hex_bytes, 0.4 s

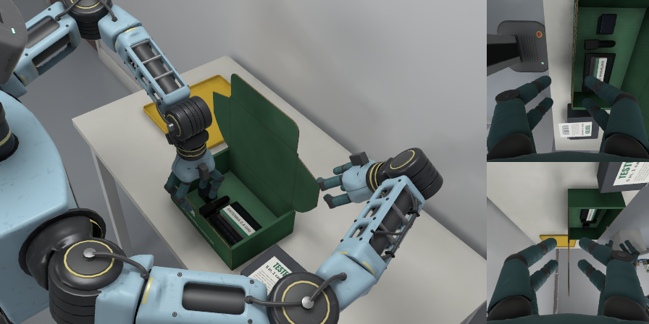R 186 755 675, -42 72 55, -80 0 -60, 29, tips 19 -23 131, 19 23 131, -19 23 131, -19 -23 131. L -98 845 722, 0 100 0, 80 0 60, 45, tips 19 30 131, 19 -31 131, -19 -30 131, -19 31 131. Base. Camera 1020, 1 72 70, 100 -1 0

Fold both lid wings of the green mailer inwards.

8027FB884800800800BD3800800800800800800800800800800800800AAB8E37AF7D667578CBC18007B980180084E80180084F8018007B1801800800800
